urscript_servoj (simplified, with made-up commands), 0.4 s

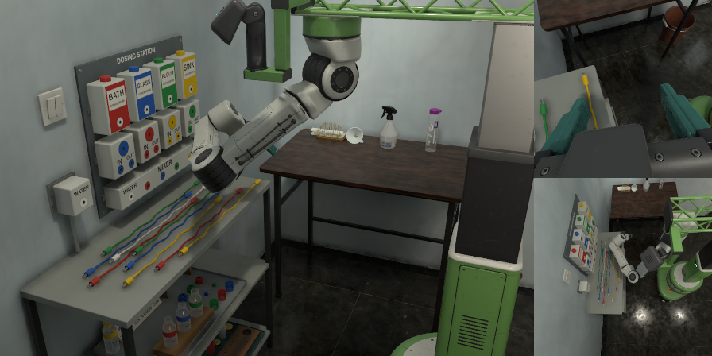R joints -47 56 98 109 -88 -63 41, 646 -256 198, -20 -68 -71, -98 16 12, 94. Torso joints 531. Base. Camera -59 1290 842, 37 -84 -40, -92 -40 -2
servoj([-0.8215, 0.9711, 1.7095, 1.9047, -1.5387, -1.0963, 0.7080])
rq_move(0)
set_torso([0.531])
set_base([0.000, 0.000, 0.0000])

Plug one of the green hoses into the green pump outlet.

servoj([-0.7163, 1.1057, 1.7874, 1.8057, -1.5978, -0.9065, 0.6866])
set_base([0.000, 0.000, 0.0002])
